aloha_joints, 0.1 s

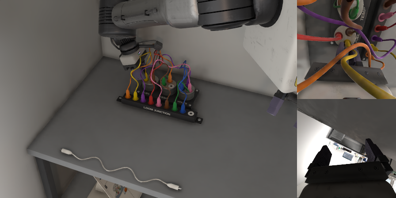R joints -31 5 -15 124 41 -103 33, 126 -67 983, -36 61 -71, -31 -79 -52, 94. L joints 59 26 -105 44 114 -60 -121, 543 251 907, -23 -29 -93, -78 63 0, 17. Torso joints 680. Base. Camera -582 568 1827, 71 -22 -66, -29 -96 0
[1.036, 0.447, -1.824, 0.768, 1.984, -1.044, -2.104, 0.18, -0.545, 0.083, -0.253, 2.161, 0.710, -1.793, 0.569, 1.00, 0.680, 0.000, 0.000, 0.000]

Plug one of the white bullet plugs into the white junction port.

[1.054, 0.468, -1.824, 0.805, 1.976, -1.051, -2.085, 0.18, -0.544, 0.082, -0.254, 2.161, 0.710, -1.793, 0.568, 1.00, 0.680, 0.000, 0.000, 0.000]
